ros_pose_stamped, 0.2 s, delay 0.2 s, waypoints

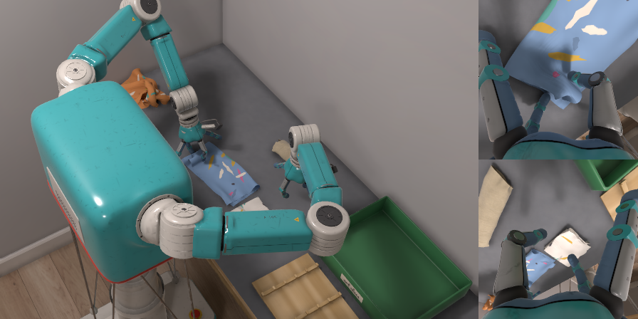R 458 -175 149, -1 1 -100, -100 -1 1, 50, tips 0 -32 123, 96 0 109, 0 32 123, -95 0 110. L 347 186 20, 3 -25 -97, 14 -96 25, 42, tips 0 28 123, 96 0 109, 0 -28 123, -96 0 108. Base. Camera -270 -937 1484, 37 53 -76, 83 -55 2
right_pose: {position: {x: 0.4581, y: -0.1748, z: 0.1493}, orientation: {x: -0.710, y: 0.704, z: 0.006, w: 0.002}}
right_gripper: {position: 0.0499}
right_thumb: {thumb_x: 0.0000, thumb_y: -0.0316, thumb_z: 0.1233}
right_index: {index_x: 0.0962, index_y: 0.0000, index_z: 0.1086}
right_middle: {middle_x: 0.0000, middle_y: 0.0317, middle_z: 0.1232}
right_ring: {ring_x: -0.0947, ring_y: 0.0000, ring_z: 0.1100}
left_pose: {position: {x: 0.3468, y: 0.1855, z: 0.0202}, orientation: {x: 0.989, y: 0.069, z: 0.008, w: 0.128}}
left_gripper: {position: 0.0424}
left_thumb: {thumb_x: 0.0000, thumb_y: 0.0279, thumb_z: 0.1229}
left_index: {index_x: 0.0961, index_y: 0.0000, index_z: 0.1086}
left_middle: {middle_x: 0.0000, middle_y: -0.0280, middle_z: 0.1232}
left_ring: {ring_x: -0.0963, ring_y: 0.0000, ring_z: 0.1083}
base: {forward: 0.0000, left: 0.0000, turn_left: 0.000}

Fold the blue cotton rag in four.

right_pose: {position: {x: 0.4579, y: -0.1750, z: 0.1494}, orientation: {x: -0.710, y: 0.704, z: 0.009, w: 0.000}}
right_gripper: {position: 0.0500}
right_thumb: {thumb_x: 0.0000, thumb_y: -0.0318, thumb_z: 0.1235}
right_index: {index_x: 0.0964, index_y: 0.0000, index_z: 0.1089}
right_middle: {middle_x: 0.0000, middle_y: 0.0312, middle_z: 0.1226}
right_ring: {ring_x: -0.0965, ring_y: 0.0000, ring_z: 0.1082}
left_pose: {position: {x: 0.3473, y: 0.1840, z: 0.0144}, orientation: {x: 0.990, y: 0.070, z: 0.009, w: 0.121}}
left_gripper: {position: 0.0428}
left_thumb: {thumb_x: 0.0000, thumb_y: 0.0281, thumb_z: 0.1227}
left_index: {index_x: 0.0966, index_y: 0.0000, index_z: 0.1080}
left_middle: {middle_x: 0.0000, middle_y: -0.0275, middle_z: 0.1236}
left_ring: {ring_x: -0.0965, ring_y: 0.0000, ring_z: 0.1081}
base: {forward: 0.0000, left: 0.0000, turn_left: -0.001}
